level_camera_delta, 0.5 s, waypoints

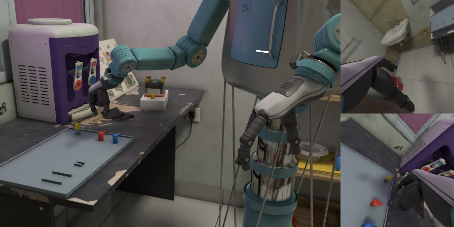R -235 358 1100, 0 100 1, -80 0 60, 17, tips 15 25 124, 15 69 125, 6 44 74. L 177 241 531, 0 100 0, 90 0 43, 96, tips 15 12 123, 21 -106 124, 4 -106 125. Base. Camera 1163, 1 31 95, 100 -2 0

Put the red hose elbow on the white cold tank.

R504526470499496500499t500500500i500500500m500500501 L500500500 B500500500
